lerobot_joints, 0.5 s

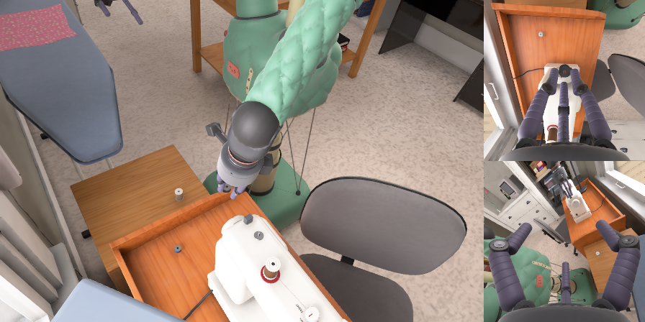R joints 14 20 19 97 55 75 45, 497 -81 1205, -1 96 -27, 100 1 0, 102. L joints 30 27 14 81 -7 54 94, 509 431 1028, 0 -23 -97, -86 -49 11, 23. Torso joints 328. Camera 771 784 1629, -41 -51 -76, -82 56 7
{"right_j1.pos": 13.9, "right_j2.pos": 20.0, "right_j3.pos": 18.8, "right_j4.pos": 96.7, "right_j5.pos": 54.8, "right_j6.pos": 74.5, "right_j7.pos": 44.9, "right_grip.pos": 100, "left_j1.pos": 30.2, "left_j2.pos": 26.9, "left_j3.pos": 14.1, "left_j4.pos": 81.1, "left_j5.pos": -7.2, "left_j6.pos": 54.4, "left_j7.pos": 93.9, "left_grip.pos": 23, "t1.pos": 327.8}

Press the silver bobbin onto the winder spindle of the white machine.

{"right_j1.pos": 13.9, "right_j2.pos": 20.0, "right_j3.pos": 18.8, "right_j4.pos": 96.7, "right_j5.pos": 54.8, "right_j6.pos": 74.5, "right_j7.pos": 44.9, "right_grip.pos": 100, "left_j1.pos": 39.4, "left_j2.pos": 37.2, "left_j3.pos": 6.5, "left_j4.pos": 63.9, "left_j5.pos": -5.8, "left_j6.pos": 68.0, "left_j7.pos": 82.7, "left_grip.pos": 14, "t1.pos": 327.7}
